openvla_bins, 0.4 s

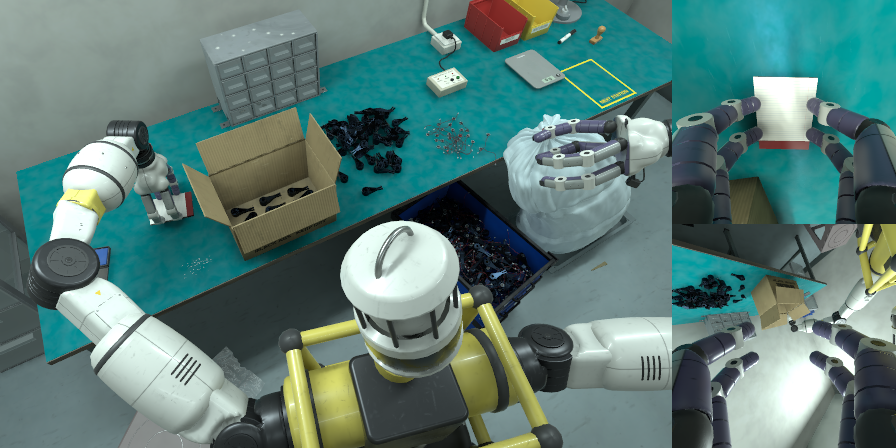R 516 -161 1055, -91 12 40, -27 58 -77, 95, tips 29 -60 234, 29 60 235, -29 60 235, -29 -60 235. L -584 -68 1497, 1 54 84, -27 -81 52, 75, tips 29 49 234, 29 -51 235, -29 -51 235, -29 54 234. Camera 1252, -1 -54 -84

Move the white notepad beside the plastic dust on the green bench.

115 136 137 135 120 122 119 128 128 128 128 128 128 128 128 128 128 128 128 129 131 116 128 130 131 76 128 128 128 128 128 128 128 128 128 128 128 128
